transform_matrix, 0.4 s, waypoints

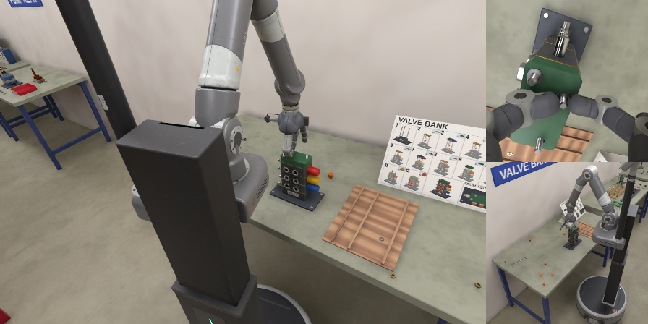R 454 -73 205, 0 0 -100, 100 4 0, 7, tips 0 -19 158, 30 95 177, 0 11 160, -30 95 176. Base. Camera -457 -360 860, 71 40 -59, 41 -90 -12
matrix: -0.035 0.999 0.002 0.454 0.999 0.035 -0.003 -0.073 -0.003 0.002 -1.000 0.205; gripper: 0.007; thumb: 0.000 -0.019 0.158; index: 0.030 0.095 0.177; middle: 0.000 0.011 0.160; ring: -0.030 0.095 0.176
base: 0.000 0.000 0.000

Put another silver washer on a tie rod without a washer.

matrix: -0.034 0.999 -0.003 0.455 0.999 0.034 0.001 -0.073 0.001 -0.003 -1.000 0.204; gripper: 0.005; index: 0.030 0.094 0.177; ring: -0.030 0.096 0.176
